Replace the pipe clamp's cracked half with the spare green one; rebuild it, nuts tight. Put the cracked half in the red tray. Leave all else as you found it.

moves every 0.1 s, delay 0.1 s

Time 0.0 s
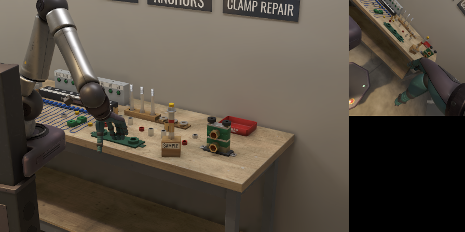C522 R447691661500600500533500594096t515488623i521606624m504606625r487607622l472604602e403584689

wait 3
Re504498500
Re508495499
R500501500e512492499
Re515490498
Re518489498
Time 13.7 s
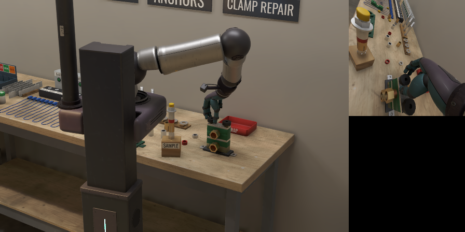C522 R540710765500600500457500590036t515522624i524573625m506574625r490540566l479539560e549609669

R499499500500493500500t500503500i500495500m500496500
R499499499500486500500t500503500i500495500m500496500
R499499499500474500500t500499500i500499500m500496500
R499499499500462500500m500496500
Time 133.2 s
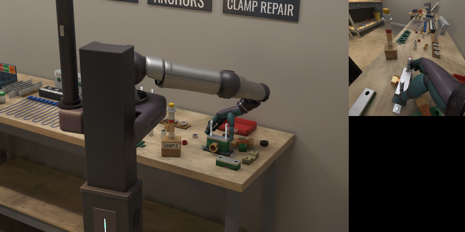C522 R549726762471587459418499557096t515492624i521606624m504605626r488606622l472601604e547652699

R530489508501534499500t501497499e506499473
R538499511501545499500e504505463
R544507511501554498500t500499500e504511454
R544513512501555498500
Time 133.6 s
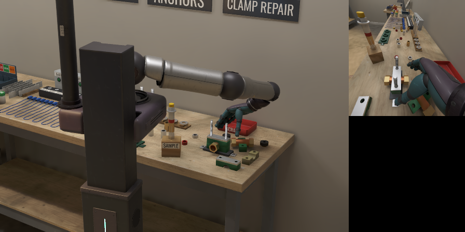C522 R559723766458587476451500587096t515488623i521606624m504606625r488607622l472604602e549652687

R542515511501550498500
R535515510501539499500
R528513508500527499500
R518509506500516499500
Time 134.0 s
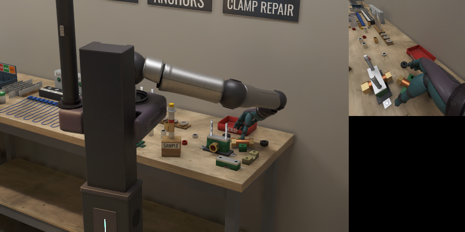C522 R571728770452588498496500600096t515488623i521606624m504606625r488607622l472604602e549654678

hold
hold
hold
R499499499
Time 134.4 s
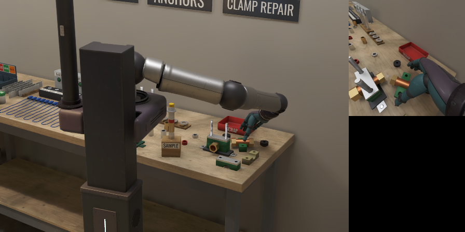C522 R574729771453588501503500600096t515488623i521606624m504606625r488607622l472604602e549655678

hold
R498501499
R498510499
R498521499500501500500
R498528500
R499529500
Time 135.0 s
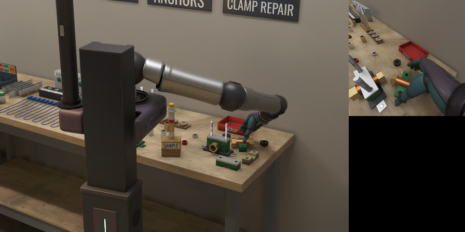C522 R574732771453588501503500600096t515488623i521606624m504606625r488607622l472604602e549656678

R498521500
R499512500
hold
R499501499
